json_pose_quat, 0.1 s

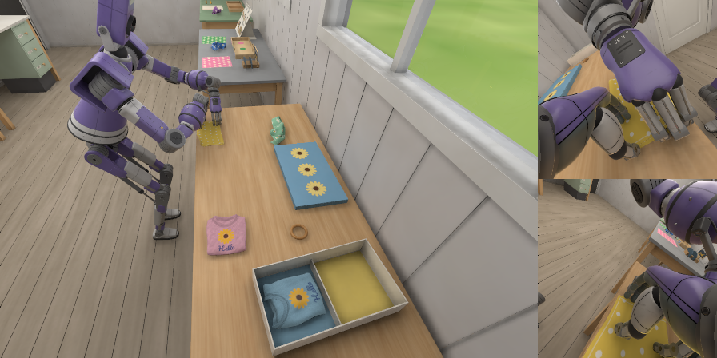R 369 96 16, -3 2 -100, -8 100 2, 48, tips 15 15 124, 21 78 125, 4 79 125, -13 79 121. L 448 107 16, -9 -3 -100, -12 99 -2, 48, tips 15 -15 124, 21 -78 126, 4 -78 125, -13 -79 121. Base. Camera 507 -1253 841, 15 70 -70, 98 -18 4
{"right": {"position": [0.369, 0.096, 0.016], "rotation": [0.017, 0.041, -0.999, -0.010], "gripper": 0.048, "thumb": [0.015, 0.015, 0.124], "index": [0.021, 0.078, 0.125], "middle": [0.004, 0.079, 0.125], "ring": [-0.013, 0.079, 0.121]}, "left": {"position": [0.448, 0.107, 0.016], "rotation": [0.044, 0.059, -0.997, 0.013], "gripper": 0.048, "thumb": [0.015, -0.015, 0.124], "index": [0.021, -0.078, 0.126], "middle": [0.004, -0.078, 0.125], "ring": [-0.013, -0.079, 0.121]}, "base": [0.000, 0.000, 0.000]}

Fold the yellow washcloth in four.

{"right": {"position": [0.369, 0.095, 0.013], "rotation": [0.017, 0.041, -0.999, -0.009], "ring": [-0.013, 0.079, 0.122]}, "left": {"position": [0.449, 0.107, 0.015], "rotation": [0.044, 0.059, -0.997, 0.012], "gripper": 0.047, "thumb": [0.015, -0.017, 0.124], "index": [0.021, -0.076, 0.125], "middle": [0.004, -0.077, 0.125], "ring": [-0.013, -0.078, 0.121]}}
